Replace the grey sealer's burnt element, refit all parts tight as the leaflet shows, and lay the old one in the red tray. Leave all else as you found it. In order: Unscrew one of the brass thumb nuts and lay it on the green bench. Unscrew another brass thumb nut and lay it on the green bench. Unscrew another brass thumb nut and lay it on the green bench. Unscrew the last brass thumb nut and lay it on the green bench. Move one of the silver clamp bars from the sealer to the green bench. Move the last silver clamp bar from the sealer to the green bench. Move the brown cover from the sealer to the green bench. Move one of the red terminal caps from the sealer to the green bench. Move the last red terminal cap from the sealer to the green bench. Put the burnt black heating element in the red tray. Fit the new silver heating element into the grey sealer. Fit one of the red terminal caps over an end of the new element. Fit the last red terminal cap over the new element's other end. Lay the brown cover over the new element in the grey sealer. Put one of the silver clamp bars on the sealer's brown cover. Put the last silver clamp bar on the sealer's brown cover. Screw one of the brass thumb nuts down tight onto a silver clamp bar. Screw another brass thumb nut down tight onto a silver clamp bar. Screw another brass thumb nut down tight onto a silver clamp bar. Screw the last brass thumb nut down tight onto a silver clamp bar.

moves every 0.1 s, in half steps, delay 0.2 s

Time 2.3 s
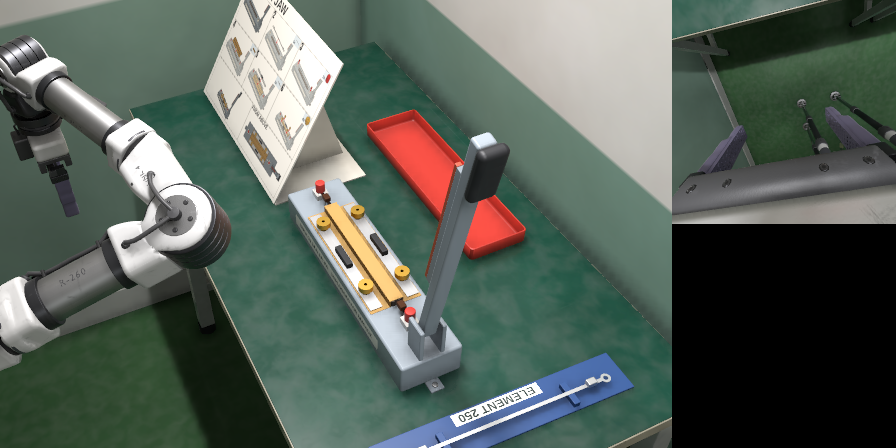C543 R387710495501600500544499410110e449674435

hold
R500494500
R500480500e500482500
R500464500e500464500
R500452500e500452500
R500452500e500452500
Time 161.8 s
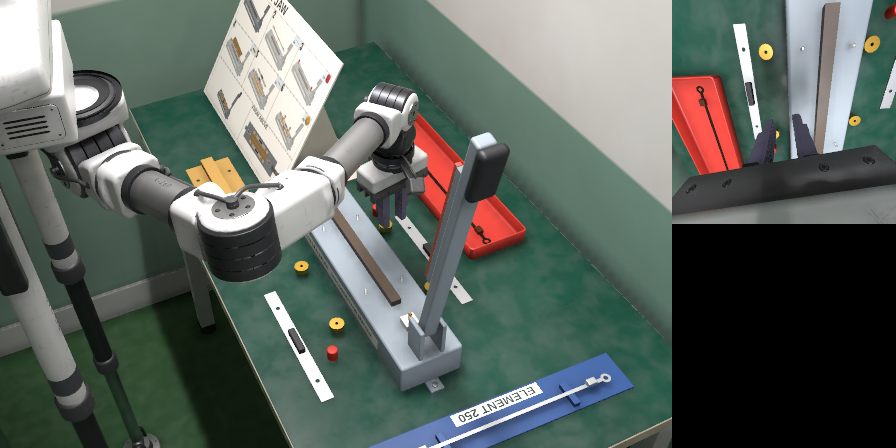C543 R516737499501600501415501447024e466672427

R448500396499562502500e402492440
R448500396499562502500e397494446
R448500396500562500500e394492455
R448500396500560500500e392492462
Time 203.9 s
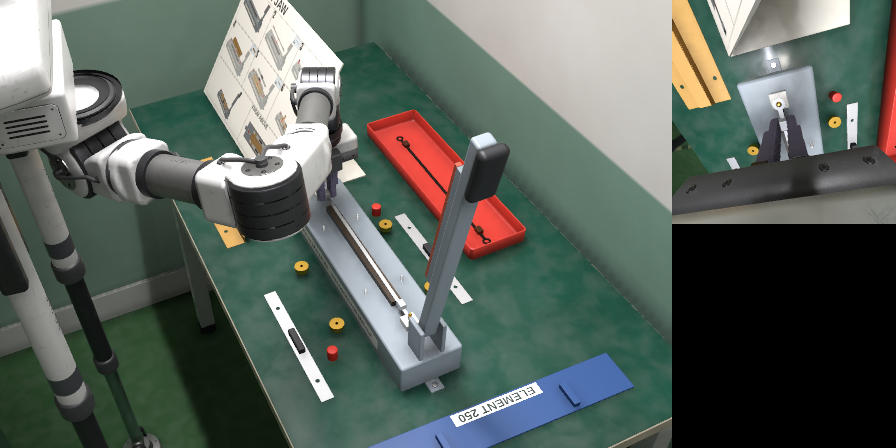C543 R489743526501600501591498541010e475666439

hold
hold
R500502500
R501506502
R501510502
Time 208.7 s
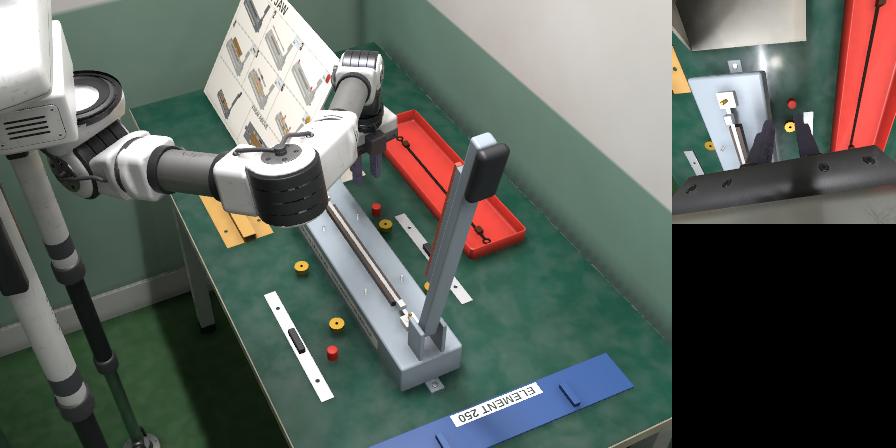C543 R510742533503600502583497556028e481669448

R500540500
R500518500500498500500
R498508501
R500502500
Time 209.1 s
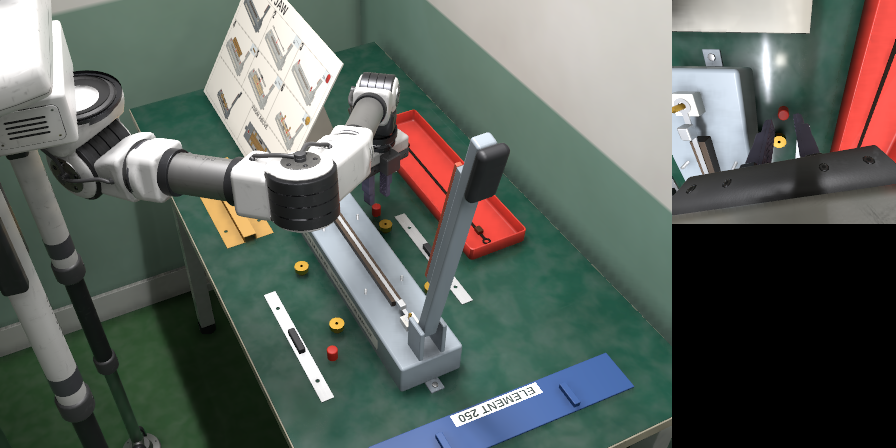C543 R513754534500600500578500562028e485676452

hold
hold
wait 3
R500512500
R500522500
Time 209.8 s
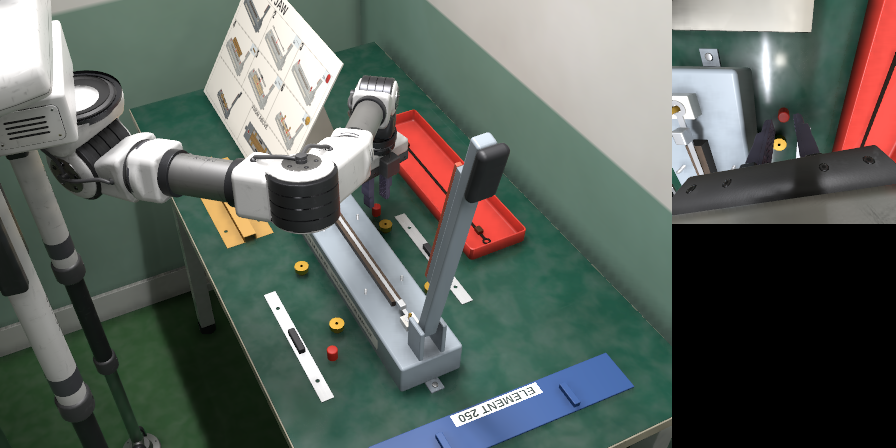C543 R513755534500600500578500562028e485676452

R500530500
R499526498
R498518499
hold
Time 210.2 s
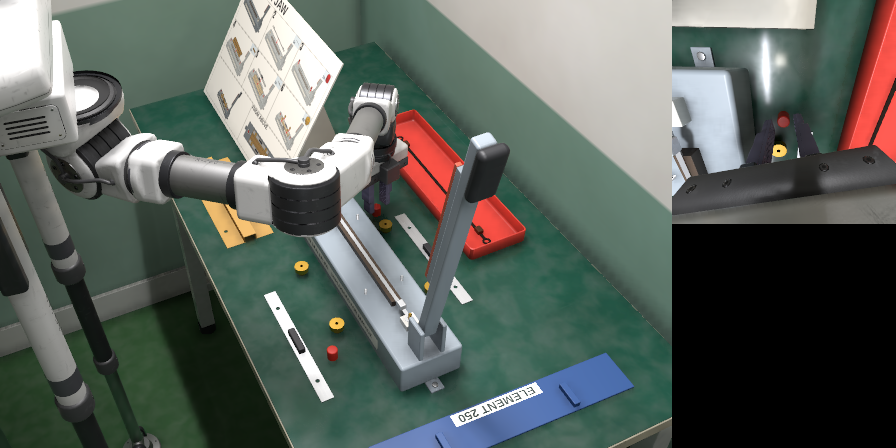C543 R513760534500600500578500562028e485678452

hold
R500500500500498500481
hold
R500500500500500500500
hold
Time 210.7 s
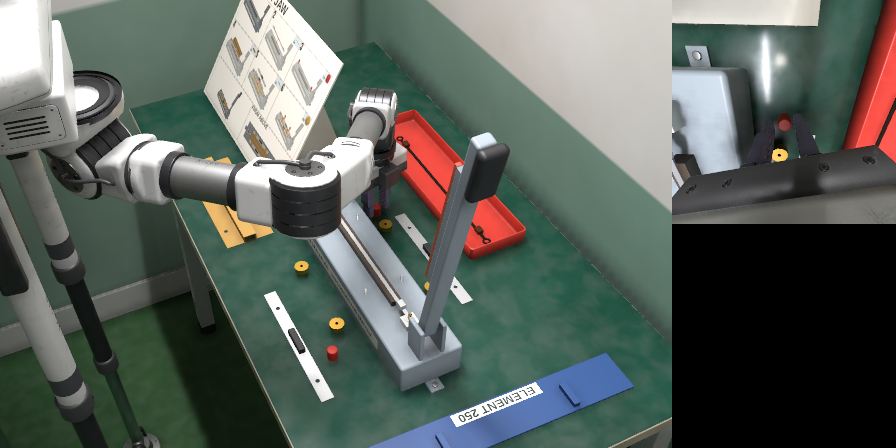C543 R512761534500600500578500563028e485679452

hold
hold
hold
hold
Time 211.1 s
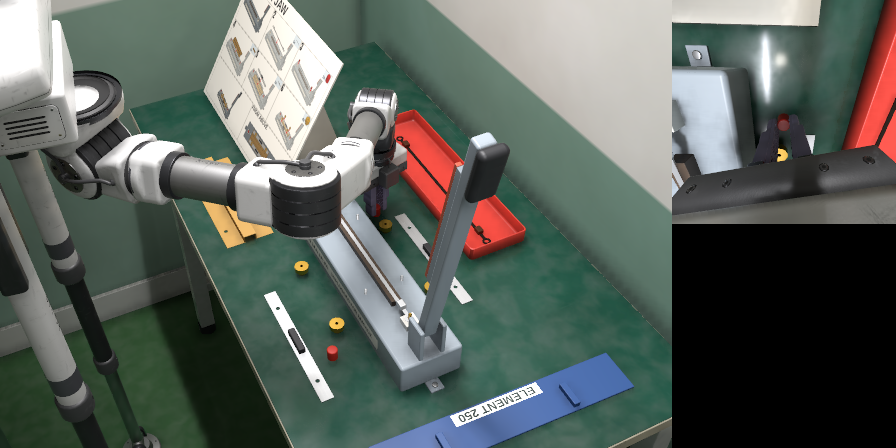C543 R512761534500600500578500563016e485679452

R500488500
R500472500
R502444499
R500422500
R487402499
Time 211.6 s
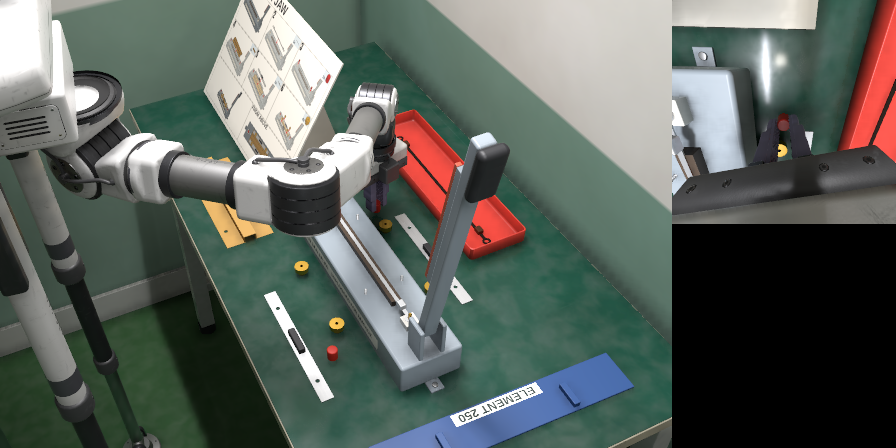C543 R512757534500600500578500563016e485678452

R468400499
R436426495e479462477
R409458493
R398486493
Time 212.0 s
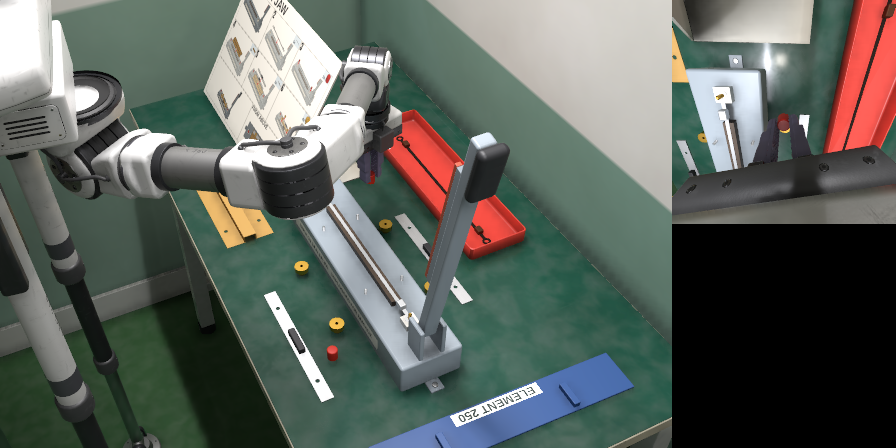C543 R508738534501600500578500563016e482668450

R409498493
R436508495
R464512498501500502500
R485512500
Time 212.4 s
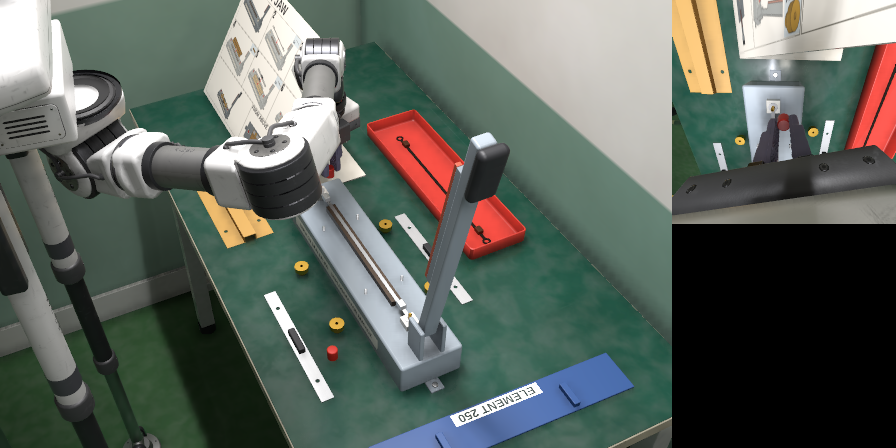C543 R489735532501600500578500563016e478663445

hold
hold
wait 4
R499508498
R501516498
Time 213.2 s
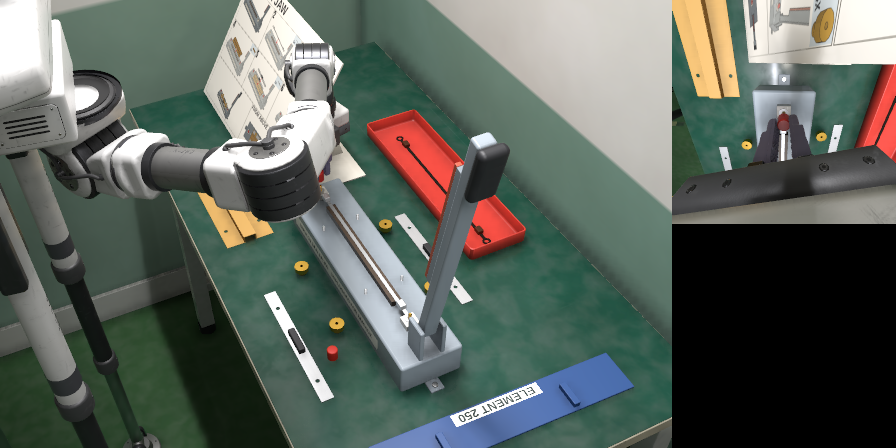C543 R486737532500600500578500563016e478664444

R501520498
R500518500
R500518500
R500516500
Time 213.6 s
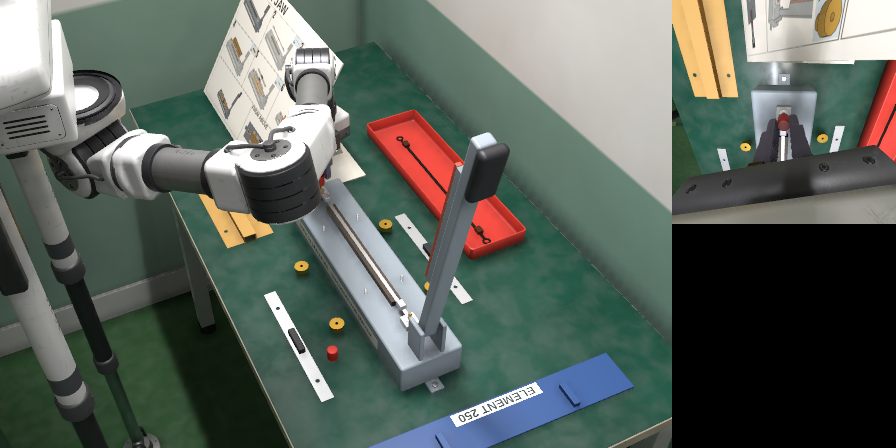C543 R487740532500600500578500563016e478665444

R500516500
R500516500
R500516500
R500520500
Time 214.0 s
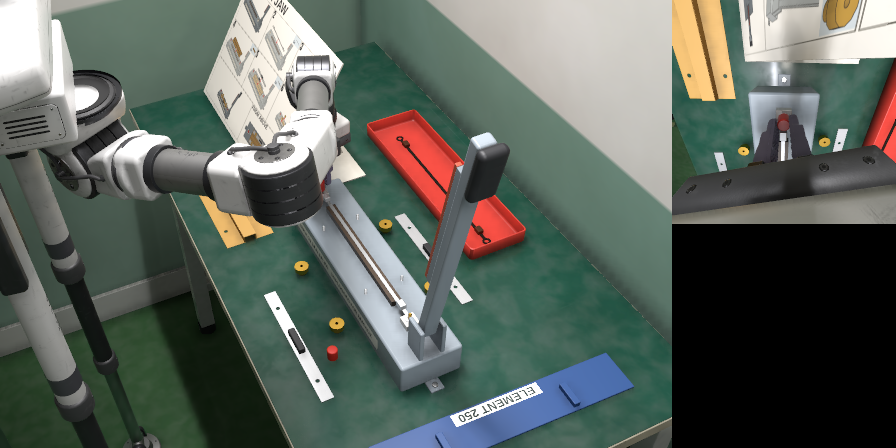C543 R487743532500600500578500563016e479666445

R500522500
hold
R500520500
hold
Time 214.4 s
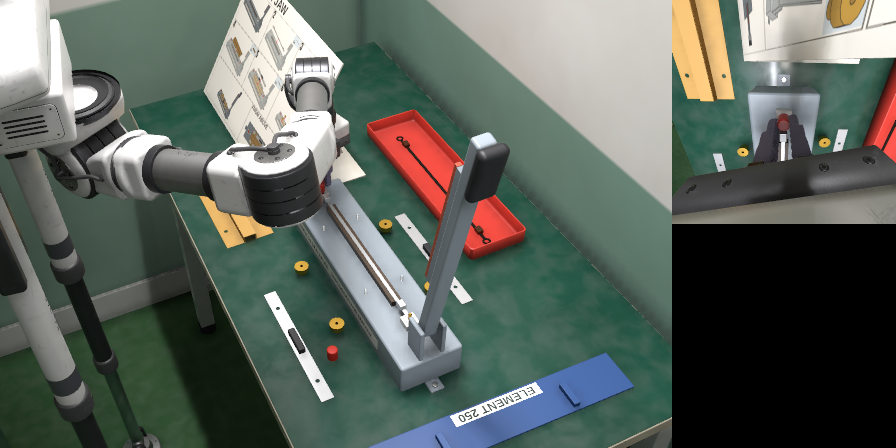C543 R487743532501600500578499563016e479666445

hold
R500514500
R500508500
R500502500
R500498500
R500496500
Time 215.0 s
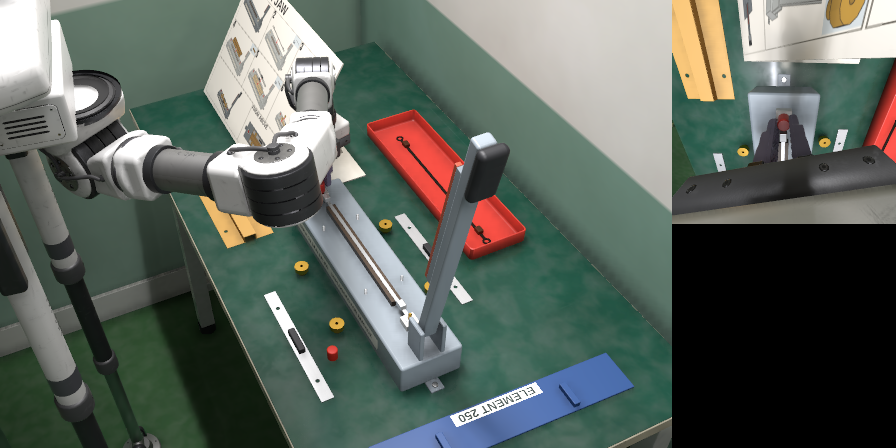C543 R487743532500600500578500563016e479666445

hold
hold
R500500500500500500500
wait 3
R500500500500500500512
hold
hold
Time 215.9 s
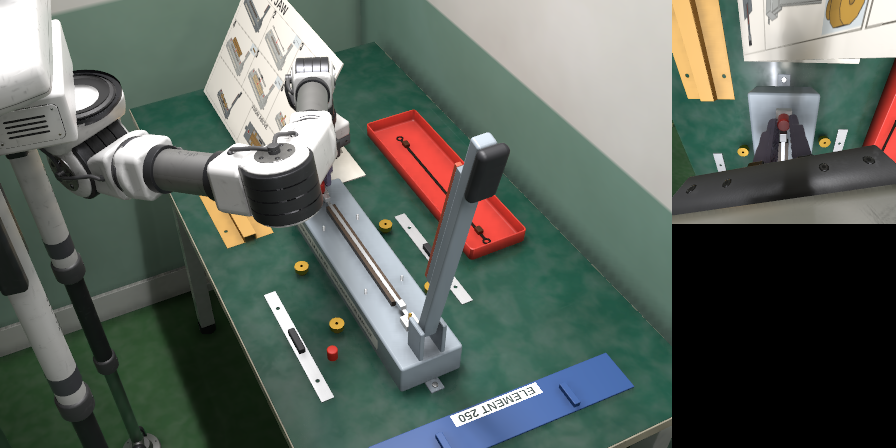C543 R487743532501600500578500563016e479666444

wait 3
R500500500500500500481
hold
R500498500501500502500
hold
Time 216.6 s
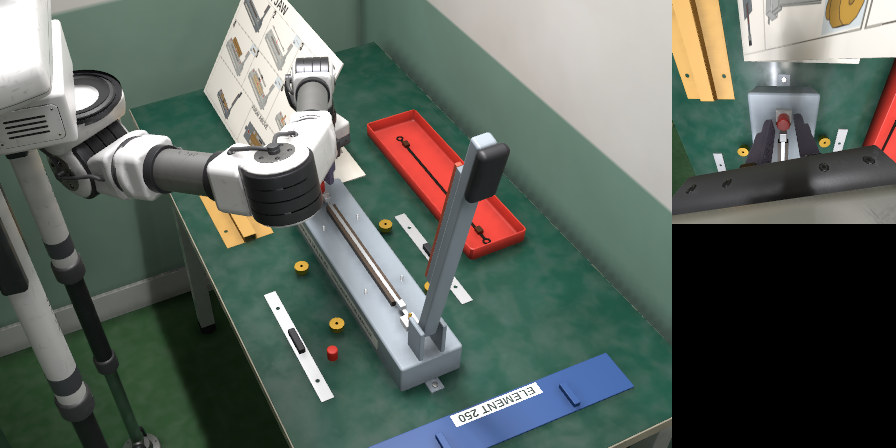C543 R487743532501600500578500563028e479666444

hold
hold
hold
hold
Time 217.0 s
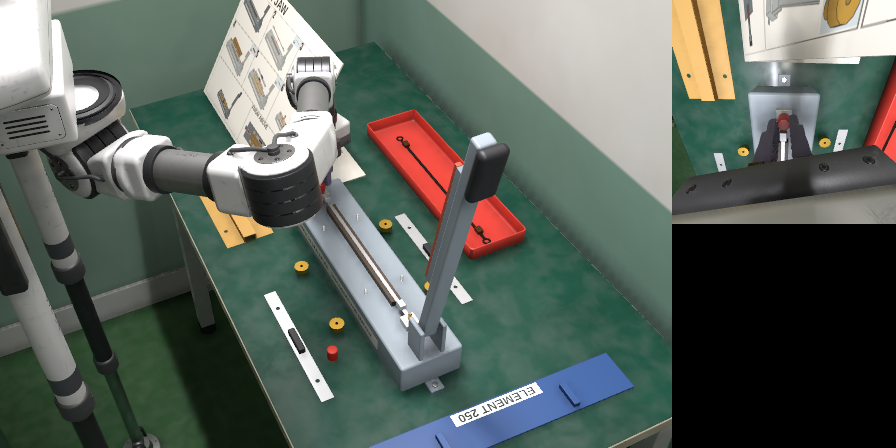C543 R487743532500600500578500563016e479666444

hold
R500498500
hold
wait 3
R500494500
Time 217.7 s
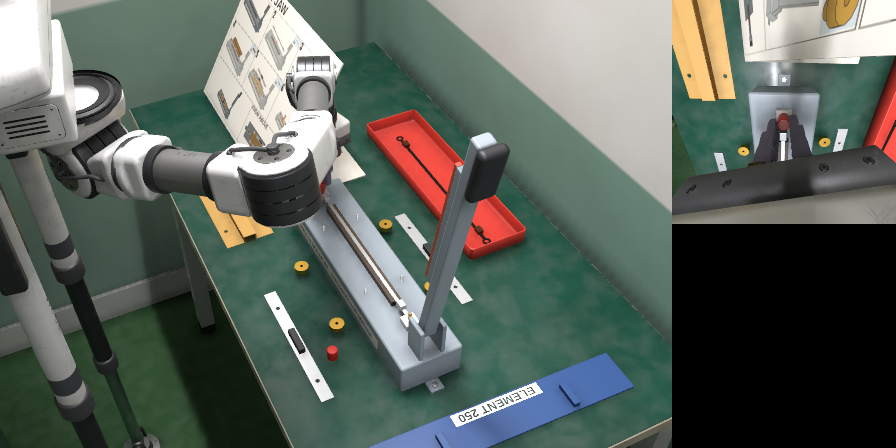C543 R487743532500600500578500563016e479666444

R500486500
R500480500
R500482500
R500494500
R500508500
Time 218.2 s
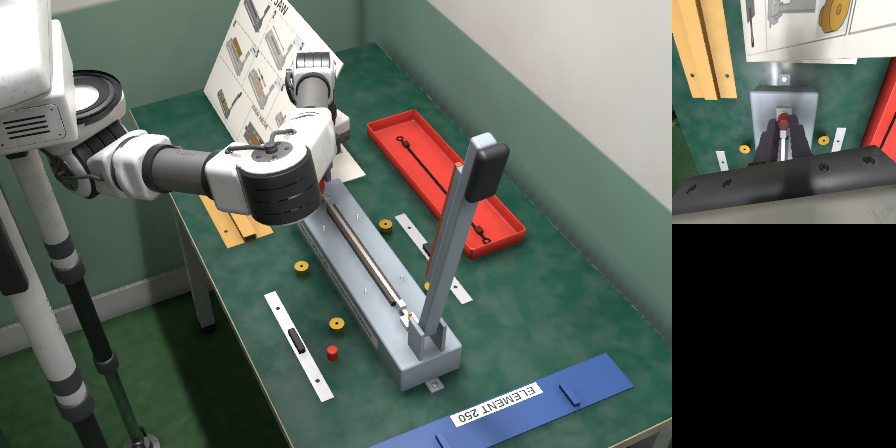C543 R487740532500600500578500563016e478665444

R500516500
R500518500
R500518500
R500518500
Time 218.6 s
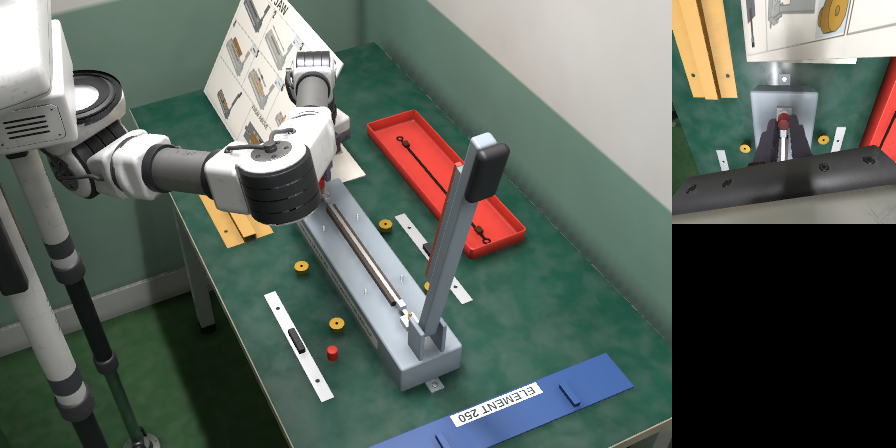C543 R487741532500600500578500563016e478665444

R500518500
R500522500
R500522500
hold
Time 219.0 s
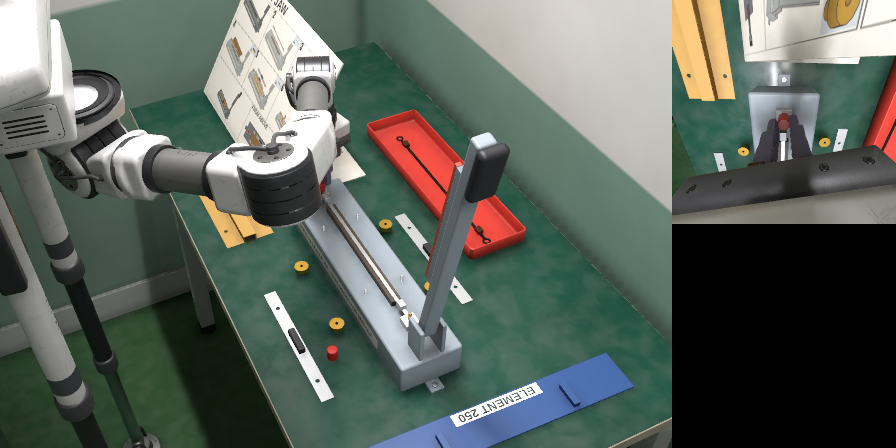C543 R487743532500600500578500563016e479666444

hold
R500516500
R500510500
R500504500
R500498500
R500496500
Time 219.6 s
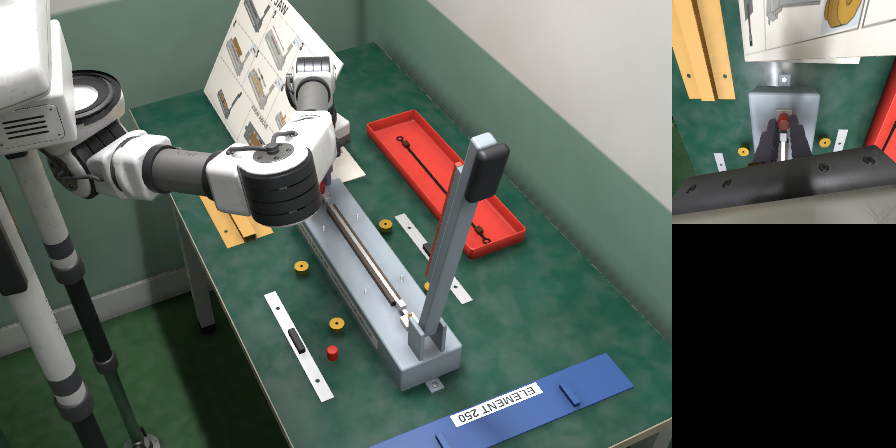C543 R487743532500600500578500563016e479666444

hold
hold
R500498500499500498512
R500500500
hold
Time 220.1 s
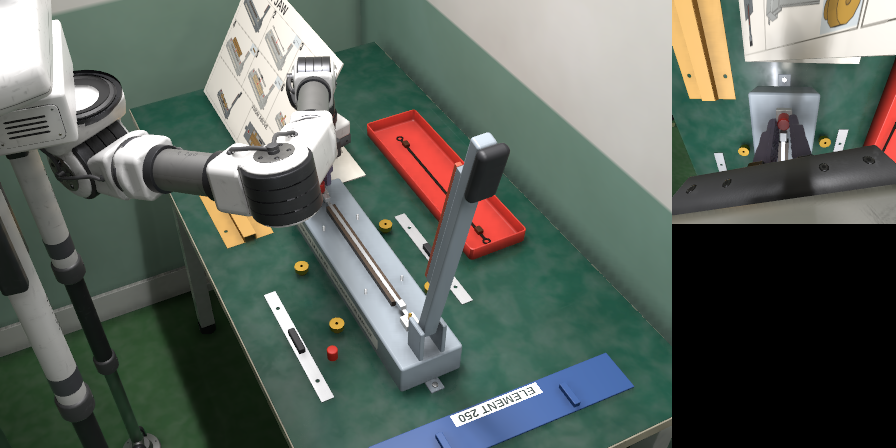C543 R487743532500600500578500563016e479666444

hold
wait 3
R500490500
R499478498501496502500
R500472479501478502500
